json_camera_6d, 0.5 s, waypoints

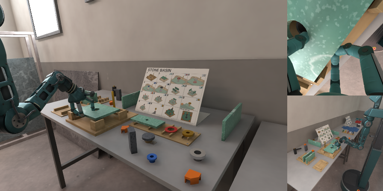R -327 110 912, 17 92 36, -64 38 -67, 36, tips 0 -63 151, 7 4 141, -7 4 141. Base. Camera 383, -7 -96 -26
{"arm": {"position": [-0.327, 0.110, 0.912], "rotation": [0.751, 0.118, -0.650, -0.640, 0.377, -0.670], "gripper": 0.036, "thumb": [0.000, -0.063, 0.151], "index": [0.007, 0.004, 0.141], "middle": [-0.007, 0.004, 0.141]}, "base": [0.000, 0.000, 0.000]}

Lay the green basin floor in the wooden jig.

{"arm": {"position": [-0.325, 0.118, 0.916], "rotation": [0.745, 0.121, -0.656, -0.638, 0.417, -0.648], "gripper": 0.021, "thumb": [0.000, 0.003, 0.127], "index": [-0.016, -0.009, 0.120], "middle": [0.017, -0.010, 0.120]}, "base": [0.000, 0.000, 0.000]}
